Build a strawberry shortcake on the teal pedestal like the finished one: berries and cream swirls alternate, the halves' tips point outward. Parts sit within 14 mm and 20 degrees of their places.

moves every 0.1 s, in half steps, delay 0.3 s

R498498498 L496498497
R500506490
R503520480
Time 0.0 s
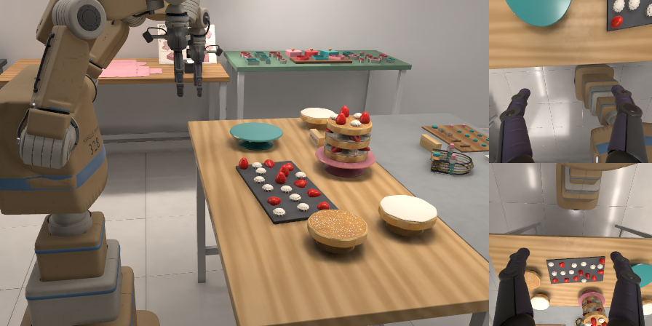C524 R457579556500600500481500598126t500426646i500574647e407534519 L460605652500600500519500402126t500575646i500426647e404541649

R506532471
R509540465 L499496496
R510546461
R510550459
R513552457
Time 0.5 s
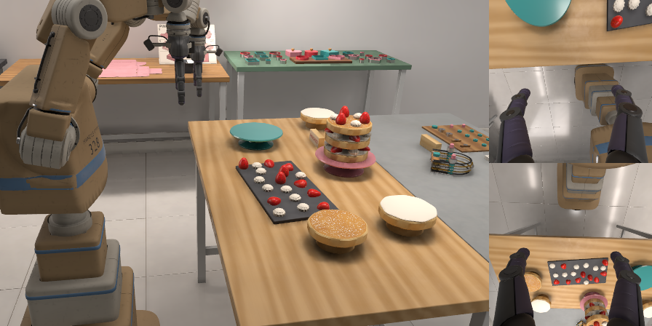C524 R459585551500600500481500598126t500426646i500574647e409533515 L459605652500600500519500402126t500575646i500426647e404541649

R513556455e556512440
R513560453e564522437
R513560451
R516562450
R513560451
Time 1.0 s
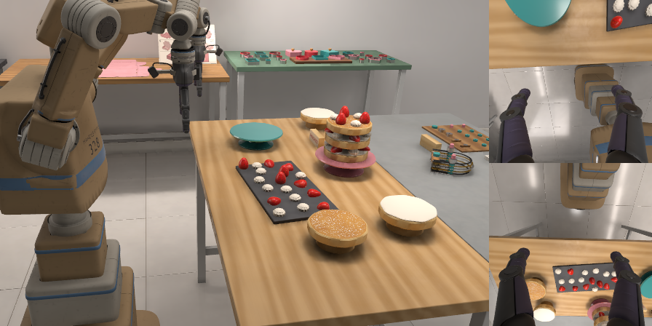C524 R463599541500600500481500598126t500426646i500574647e420533498 L460605652500600500519500402126t500575646i500426647e404541649

R513562451
R513558453
R513556455
R513554457
R512550461e529534466
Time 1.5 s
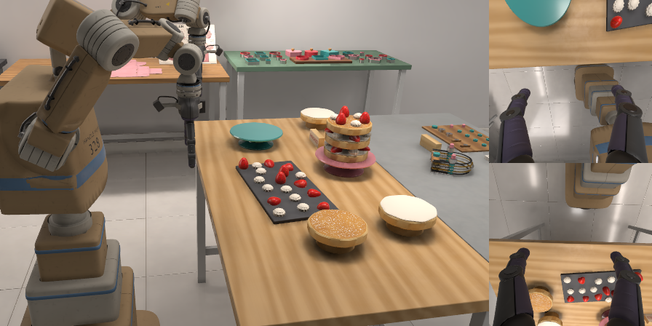C524 R468619526500600500481500598126t500426646i500574647e434541480 L460605652500600500519500402126t500575646i500426647e404541649

R510546463
R509540467
R506534473
R503520482
hold
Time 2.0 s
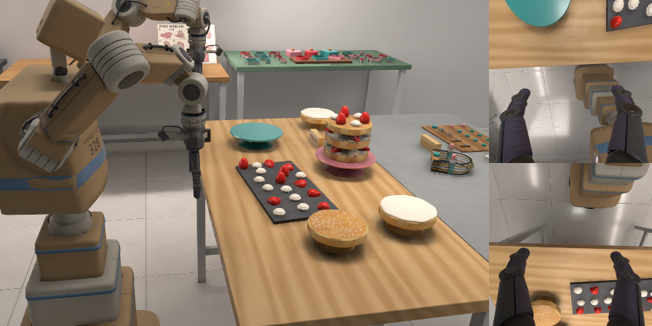C524 R472633516500600500481500598126t500426646i500574647e441549471 L460605652500600500519500402126t500575646i500426647e404541649

R498500500
hold
hold
R498496500
hold
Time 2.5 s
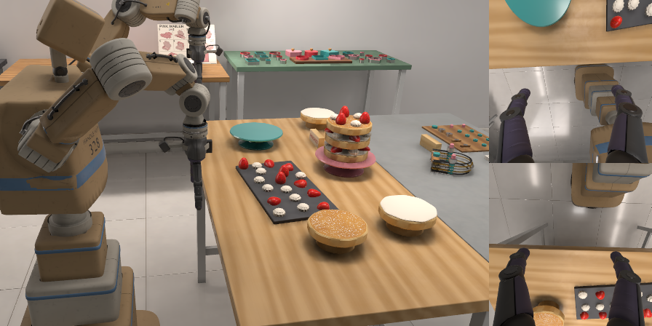C524 R472636514500600500481500598126t500426646i500574647e442551469 L460605652500600500519500402126t500575646i500426647e404541649

R496494499
R496494499
hold
hold
hold
Lt500505498i500495498
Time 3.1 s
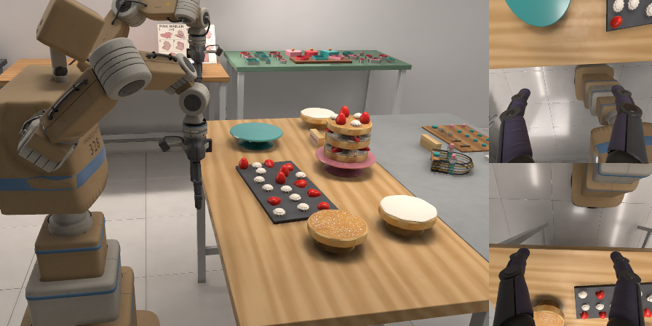C524 R472635514500600500481500598126t500426646i500574647e441550469 L460605652500600500519500402126t500575646i500426647e404541649

Lt500514492i500486493
Lt500522485i500477486
Lt500523482i500477484
Li500483488
Lt500507493
Lt500501498i500496497
hold
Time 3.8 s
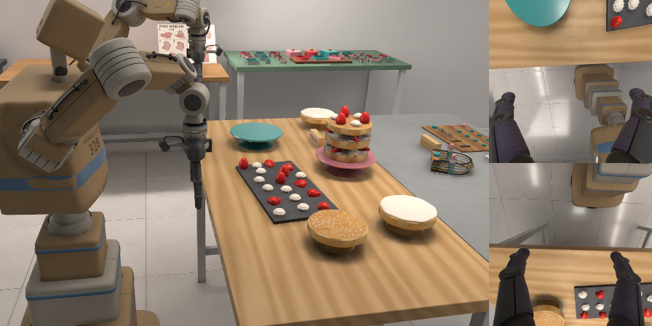C524 R472635514500600500481500598126t500426646i500574647e441550469 L460605652500600500519500402126t500600628i500401632e404541649

R498496500
R498492500 L496494499
R498486500e510500498 L496488499e503490496
R496478499e515498496 L496478499e501480496
R496470499e513488496 L496470499e503472496
R498464500e510480500 L498464500e503468494
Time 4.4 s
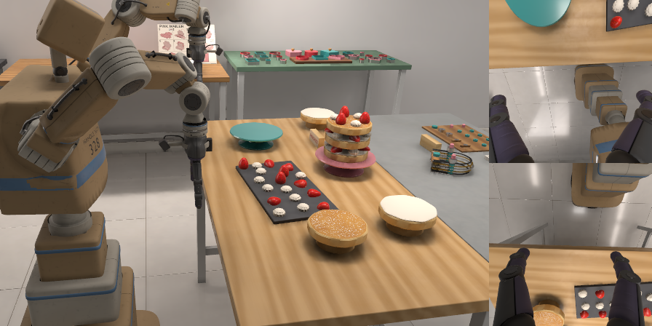C524 R472634514500600500481500598126t500426646i500574647e442550469 L460604652500600500519500402126t500601627i500398629e404540648

R498456500e510474500 L498456500e505462493
R498452500e508470501 L496452499e506460489
R498446500e506468503 L496446499e511462483
R496446501e506466503 L498448500e512464486
R496450501e506466503 L498452500e511464492
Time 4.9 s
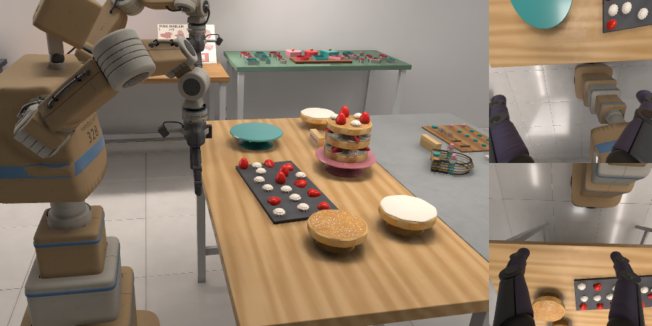C524 R472624513500600500481500598126t500426646i500574647e444544468 L459594652500600500519500402126t500601627i500397629e403530647

R498456500e508466503 L496456499e507462495
R498458500e506466503 L496456499e505460495
R498454500e506466503 L496454499e505460495
R498450500e506464503 L496452499e505460495
R496454499e506464503 L496456499e505460495
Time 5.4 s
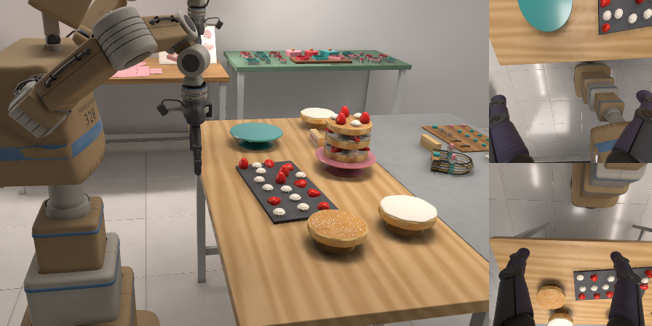C524 R472611513500600500481500598126t500426646i500574647e445534467 L460581652500600500519500402126t500601627i500397629e404519646

R496452499e506462503 L498454500e505460495
R498452502e506462503 L498452500e505458495
R498452502e503462505 L496452499e505460497
R498452500e503458505 L496452499e505458497
R496452499e501458504 L496454499e505460497
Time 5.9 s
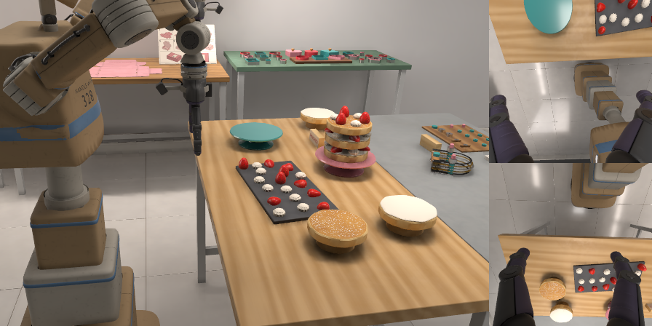C524 R472600513500600500481500598126t500426646i500574647e446526467 L460570652500600500519500402126t500601627i500397629e404509646

R496452499e501456504 L498454500e505460495
R496454499e501456504 L498454500e505460495
R498454500e501458504 L496454499e505460497
R498456502e501458504 L496454501e505460497
R496452501e501456504 L496452501e505458497
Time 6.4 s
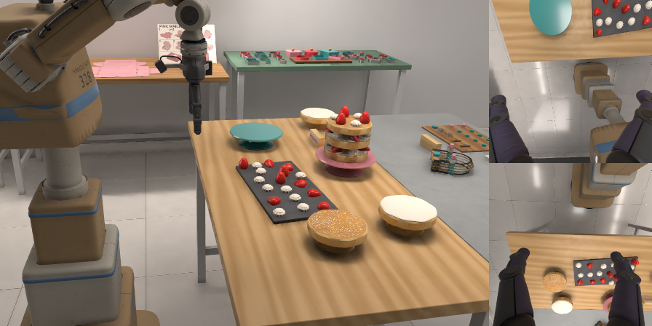C524 R472587513500600500481500598126t500426646i500574647e446514467 L460557652500600500519500402126t500601627i500397629e404496645

R496452499e501456504 L496452499e505460495
R496452499e501456504 L496452499e505460495
R498454500e501456504 L496454499e507460495
R498456500e501458504 L496456499e507462495
R496452499e501456504 L496454499e507460495
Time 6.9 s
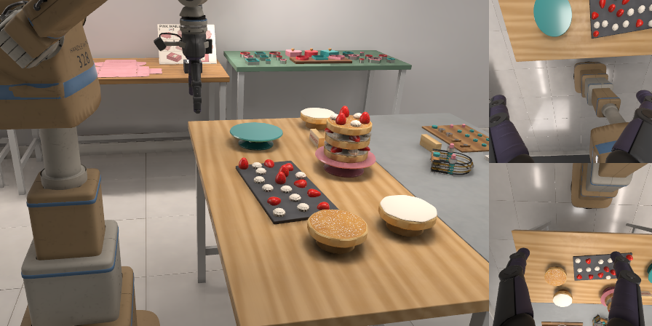C524 R472573513500600500481500598126t500426646i500574647e446499467 L460543652500600500519500402126t500601627i500397629e404481645

R496452499e501456504 L496454499e507460495
R496454501e503458505 L496456499e507460495
R496464501e506464503 L496464499e506462503
R498470500e504468503 L496470499e503468505
R498476500e502478502 L496478501e504480501
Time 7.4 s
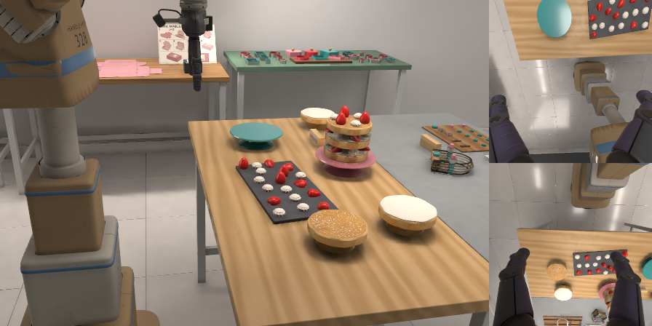C524 R472563513500600500481500598126t500426646i500574647e446489467 L460532652500600500519500402126t500601627i500397629e404471645

R496484499e501490504 L496488501e505492497
Le505500495
hold
hold
B500501499
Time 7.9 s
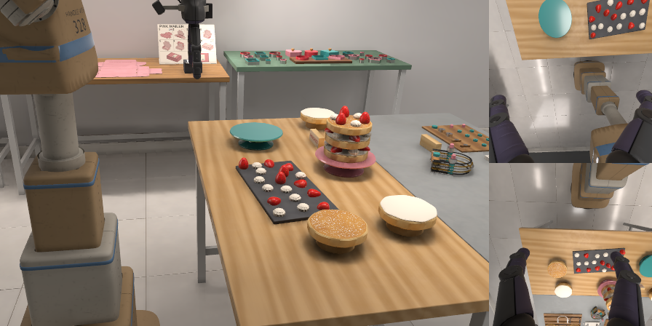C524 R472557513500600500481500598126t500426646i500574647e447482467 L460527652500600500519500402126t500601627i500397629e404463647

B502506493
B505513482
B508521471
B510529462
B513537452
B517544442
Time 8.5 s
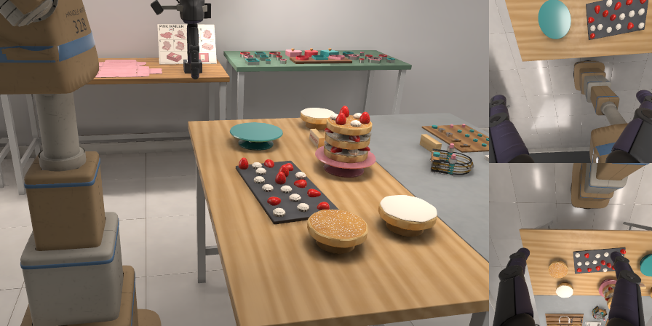C524 R471557513500600500485500599126t500426646i500574647e443481469 L464527652500600500515500401126t500601627i500397629e409464650

B519549436
B521553430
B523556424
B523557423
B523559422
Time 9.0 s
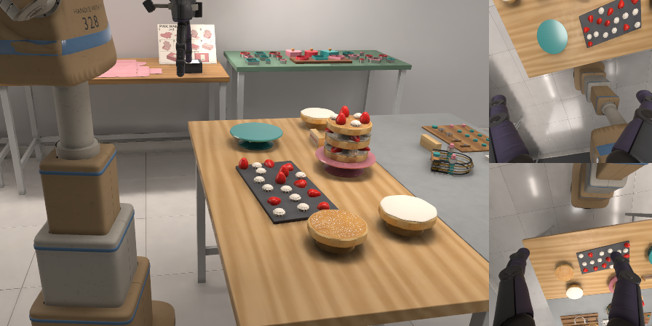C524 R465557518500600500505500600126t500426646i500574647e428482481 L487527655500600500495500400126t500601627i500397629e435464665

B524559421
L495498503 B523556425
B521554428
B520551433
B518546439
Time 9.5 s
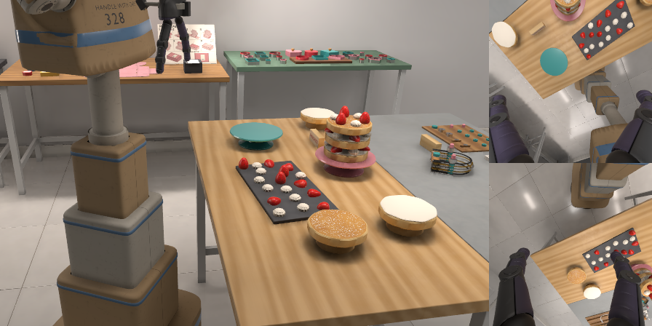C524 R459557524500600500531500595126t500426646i500574647e414482496 L516527651500600500469500405126t500601627i500397629e465464673

B515539448
B512532457
B509525466
B506517477
B503509488
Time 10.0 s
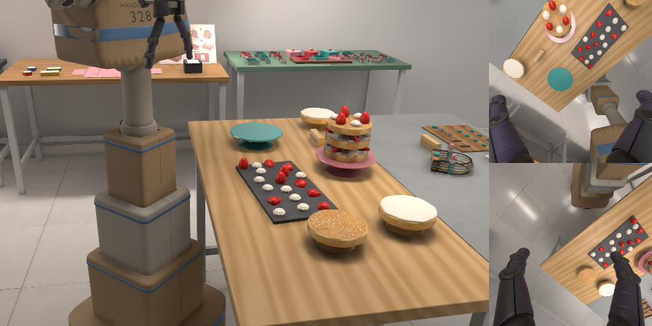C524 R456557532500600500555500584126t500426646i500574647e404482517 L543527640500600500445500416126t500601627i500397629e500463674

hold
hold
hold
hold
hold
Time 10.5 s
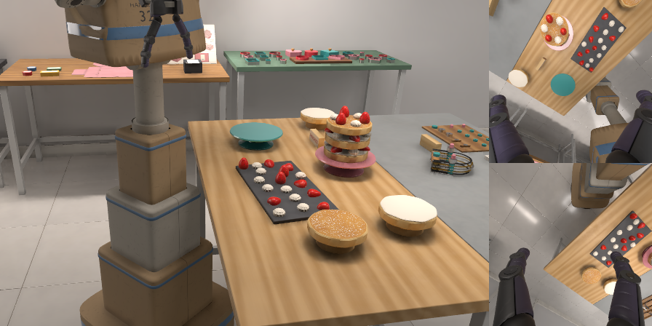C524 R455557533500600500560500580126t500426646i500574647e402482520 L548527636500600500440500420126t500601627i500397629e506463673

hold
hold
hold
hold
L496500501
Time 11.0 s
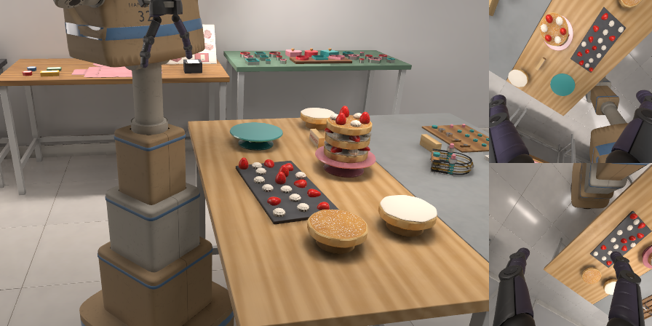C524 R454557533500600500560500580126t500426646i500574647e403481520 L548527635500600500440500420126t500601627i500397629e506463673

L496506497500500502500
L495514493497498504500
L494520487497496504500
L493528481495496505500
L489532476495496507500
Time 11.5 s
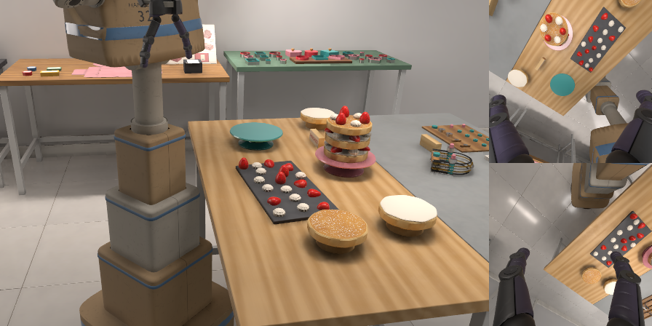C524 R454557533500600500560500580126t500426646i500574647e403481520 L548528635499600500441499420126t500601627i500397629e507464673

L486536472493494509500
L485542465490490511500
L484544461488488512500
L480542457486486514500
L477540450483482516500
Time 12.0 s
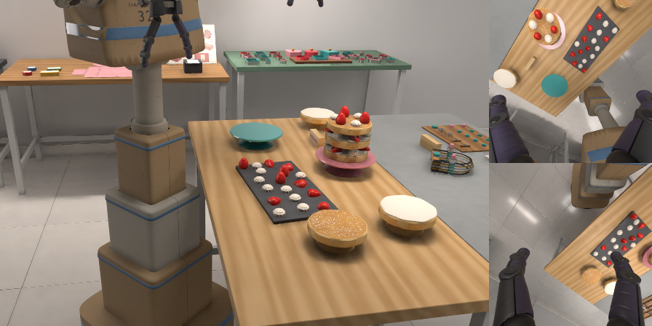C524 R454557533500600500560500580126t500426646i500574647e403481520 L546537627492600495445491417126t500601627i500397629e514470674

L476538448481478519500
L474532443479474521500
L476524442476468523500
L481514438474462526500
L487502439471456530500
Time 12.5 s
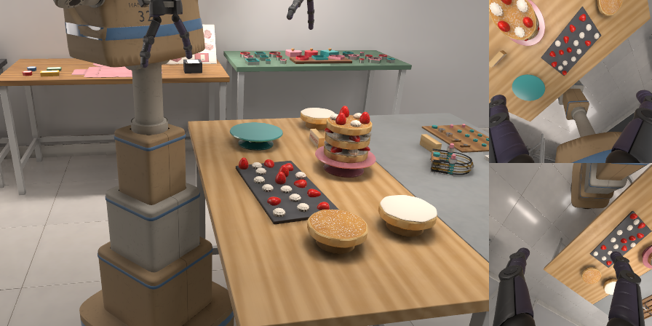C524 R454557533500600500560500580126t500426646i500574647e403481520 L540549613479595479463472411126t500601627i500397629e525483676

L499488443468450536500e537578536
L514474449466442539500e532582541
L533464458467436544500e525582546
L551458473466432548500e518582551
L572460493468428554500e514584557
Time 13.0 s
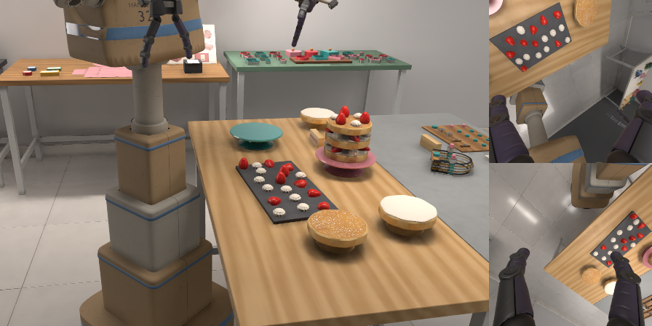C524 R454557533500600500560500580126t500426646i500574647e403481520 L537550597470581450503449414126t500601627i500397629e533496683

L590476518470426554500e505584563
L599500541474428551500e496584564
L602522560479430547500e486582565
L603542578485430544500e481574562
L599554594488432539500e474564563
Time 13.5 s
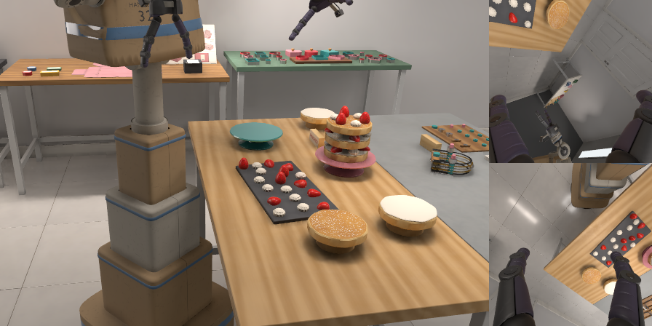C524 R454557533500600500560500580126t500426646i500574647e403481520 L557541592490547413579450464126t500601627i500397629e536523702

L595556609491432533500e468550566
L590556625493430531500e463538567
L583552634494432523500e462526565
L577552647502430514500e460518563
L564552651512434504500e463506555
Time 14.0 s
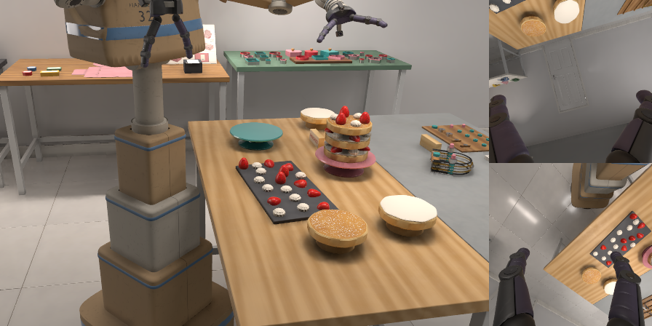C524 R455557533500600500560500580126t500426646i500574647e403481520 L587554618533540414595484528126t500601627i500397629e528538721

L549554655524438491500e464502549
L535554659537442483500e465498545
L517552656548444479500e470494536
L503544652550442479500e474510524
L501540642528432488500e475554502
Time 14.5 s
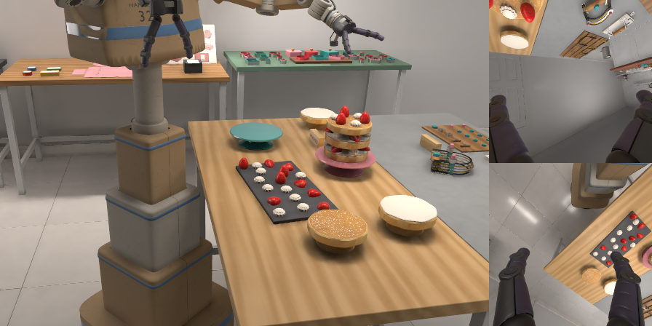C524 R455557533500600500560500580126t500426646i500574647e403482520 L607569660574547453561482577126t500601627i500397629e517538738

L506548610490430502500e475600478
L504568580460434510500e472620455
L496582552449440515500e473616441
L484594542443440518500e472604433
L473602542431432518500e471592427
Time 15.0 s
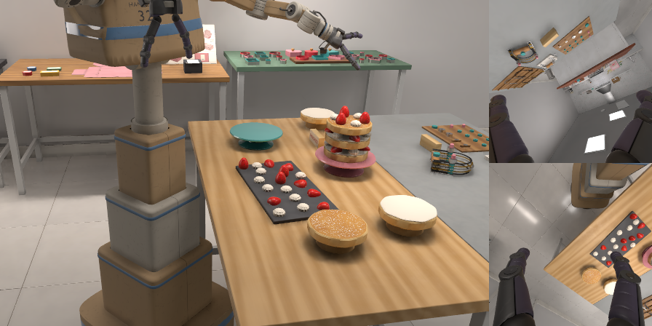C524 R454557533500600500560500580126t500426646i500574647e403482520 L610582698587548510508466594126t500601627i500397629e509554738

L470594554417416512500e475574425
L471576568407400502500e482554433
L476552575406392492500e492534446
L476538575413390489500e498520459
L478526567423398486500e504510472
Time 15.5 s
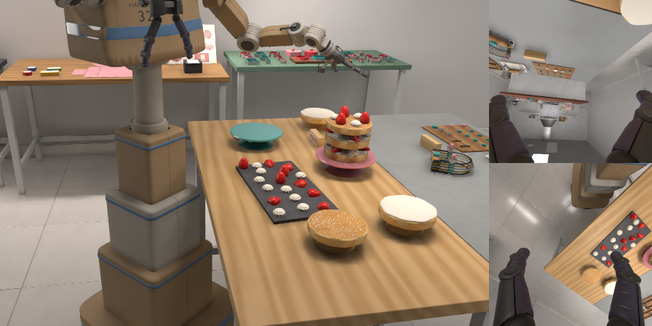C524 R454557533500600500560500580126t500426646i500574647e403482520 L605608714567570524445526579126t500601627i500397629e501576720

L474524563429402485500e504506476
L471526556437408486500e503504480
L468528548441414489500e504502484
L466530537447422492500e504502486
L465532529450426494500e502504486
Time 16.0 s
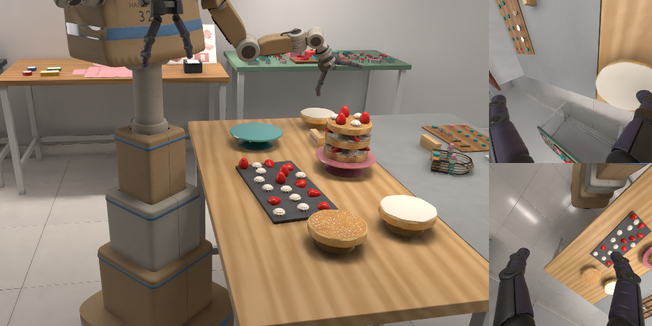C524 R455557533500600500560500580126t500426646i500574647e403481520 L599618734553582523424557470126t500601627i500397629e501580711

L466532523456434495500e502504486
L467532517462440496500e502502488
L468530511466446499500e502500490
L471526508470452499500e501502492
L473524502474460500500e501502492
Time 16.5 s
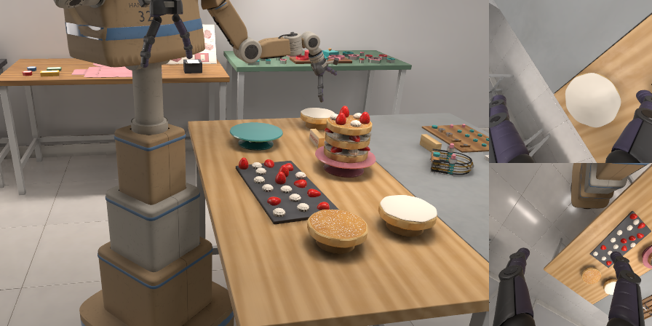C524 R455557533500600500560500580126t500426646i500574647e403482520 L590628743544588516473530409126t500601627i500397629e501581707

L478520501478466501500e501500494
L482514501484472502500
L486508500488480502500
L490504498494488501500
L494500499498496500500
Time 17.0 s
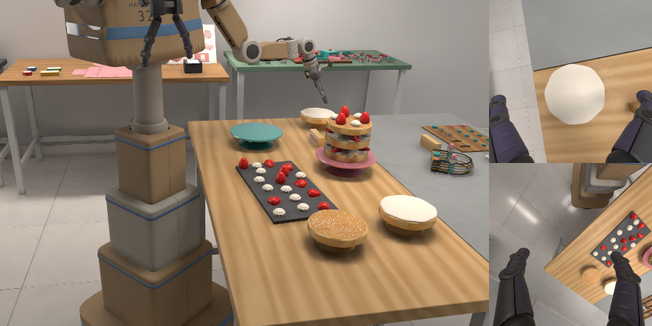C524 R454557533500600500560500580126t500426646i500574647e403481520 L583636744539592509512505401126t500601627i500397629e501582705

hold
hold
L496496499500500500500
hold
L496506499t500498502i500503502
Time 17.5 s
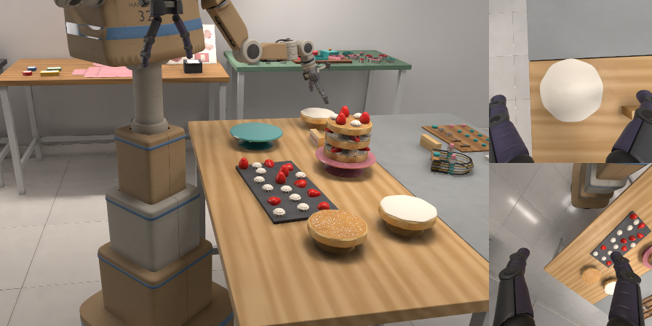C524 R454557533500600500560500580126t500426646i500574647e403481520 L582637744538592508519500402126t500601627i500397629e501582705

L498526500t500493506i500511508
L496544499t500498502i500503502
L496556497t500491506i500513508
L496556497t500500501i500499499
L496550499t500494504i500506503
L498540500t500503498i500495496
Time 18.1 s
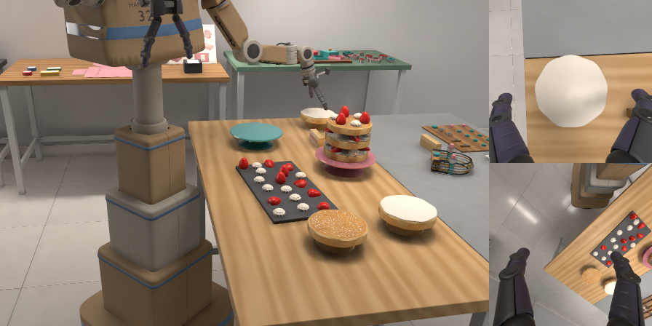C524 R455557533500600500560500580126t500426646i500574647e403481520 L582647744538592507519500402126t500596631i500405634e502581705

L498530500i500497497
L496516499
hold
hold
hold
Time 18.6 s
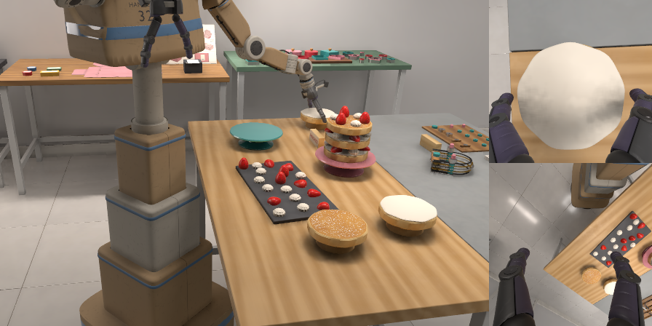C524 R455557533500600500560500580126t500426646i500574647e403481520 L582658744538592507519500402126t500596631i500404633e504579708

hold
L498496500
Lt500496504i500505503
hold
Lt500495504i500505503
Lt500494504i500505503
Lt500494505i500505504
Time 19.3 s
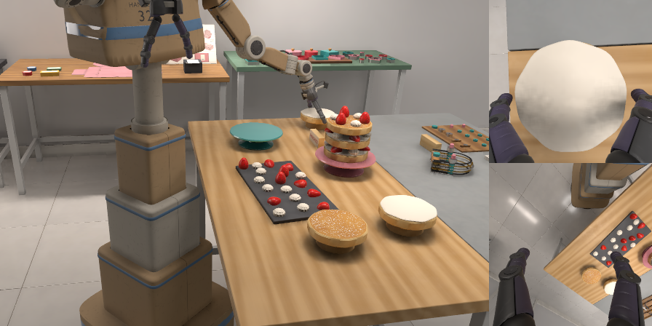C524 R455557533500600500560500580126t500426646i500574647e403481520 L582658744538592508519500402126t500595632i500406634e504579708

hold
Lt500496503i500504503
Lt500499500i500505503
Lt500496502i500504502
Lt500494503i500508504
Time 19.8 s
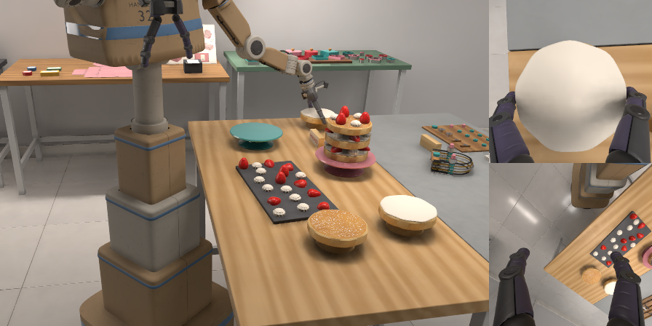C524 R454557533500600500560500580126t500426646i500574647e403481520 L582658744538592508519500402126t500588638i500413638e504579708

Lt500493504
hold
Lt500496502
Li500507503
hold
hold
L496494497
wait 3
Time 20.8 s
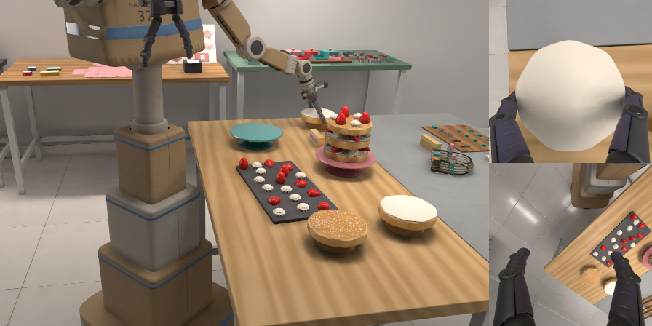C524 R455557533500600500560500580126t500426646i500574647e403481520 L582658744538592507519500402126t500583640i500417640e504579708

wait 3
L498494500
Lt500497502i500503502
hold
Lt500497502
L496494499t500496502i500505502
Li500505503
Lt500496502
L498494500i500505503
hold
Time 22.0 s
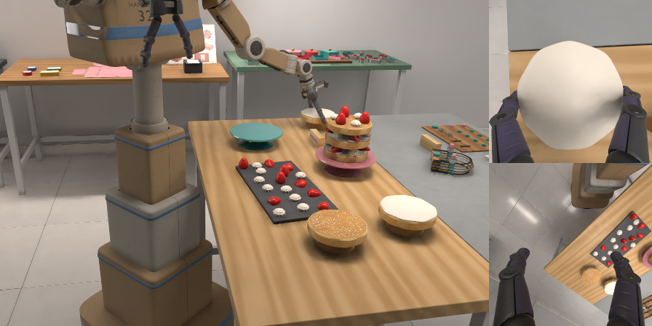C524 R455557533500600500560500580126t500426646i500574647e403481520 L582657744538592507519500402126t500582642i500418641e504579708

L498494502t500495502i500506503
L496492499
L496492499
Lt500496502i500506503
Lt500495502i500508503
Lt500494503i500509504
Lt500493503i500511504
